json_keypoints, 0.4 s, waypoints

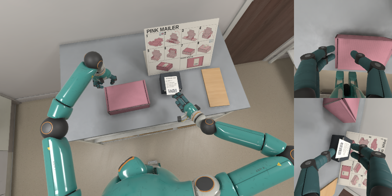R 441 -264 989, 78 33 -53, 48 22 85, 38, tips 0 -28 145, 12 27 146, -12 27 146. L 586 95 1026, 0 0 -100, 3 -100 0, 37, tips 0 27 145, 12 -27 146, -12 -27 147. Base. Camera 203 -45 1852, 30 -7 -95, -18 -98 1
{"right": {"points": [347.7, -303.6, 1052.6, 427.2, -269.8, 964.5, 455.1, -257.2, 1013.2], "thumb": [0.0, -28.0, 145.4], "index": [11.5, 26.8, 146.2], "middle": [-11.5, 26.5, 146.1]}, "left": {"points": [586.5, 95.5, 1146.1, 586.9, 66.6, 1026.1, 585.2, 123.9, 1026.0], "thumb": [0.0, 27.4, 145.4], "index": [11.5, -27.0, 146.2], "middle": [-11.5, -27.0, 146.9]}, "base": [0.0, 0.0, 0.000]}

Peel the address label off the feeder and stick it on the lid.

{"right": {"points": [355.8, -302.9, 1025.2, 441.4, -266.4, 944.8, 464.4, -255.7, 992.1], "thumb": [0.0, -25.4, 145.3], "index": [11.5, 25.8, 146.2], "middle": [-11.5, 25.5, 146.1]}, "left": {"points": [586.6, 95.9, 1146.8, 587.0, 66.8, 1026.8, 585.2, 124.4, 1026.8], "thumb": [0.0, 27.3, 145.4], "index": [11.5, -26.8, 146.2], "middle": [-11.5, -26.9, 147.2]}, "base": [0.2, -0.1, 0.000]}
